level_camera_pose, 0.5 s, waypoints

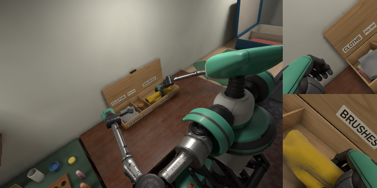R 35 858 959, -1 100 1, -65 -1 76, 39, tips 16 21 124, 21 76 126, 4 74 125, -13 72 122, -28 71 109. L -276 664 564, -15 95 26, 48 30 -83, 49, tips 15 -14 124, 21 -79 125, 4 -79 125, -13 -79 121, -28 -82 109. Base. Camera 1692, -10 65 75, 99 15 0
R509715490499600501435499576039t500500500i500500500m500500500r500500500l500500500 L431666391485595526548530417049t500500500i500500500m500500500r500500500l500500500 B500500500

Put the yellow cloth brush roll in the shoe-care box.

R509715489499600501435499576024t500515497i500491499m500495499r500498499l500501500
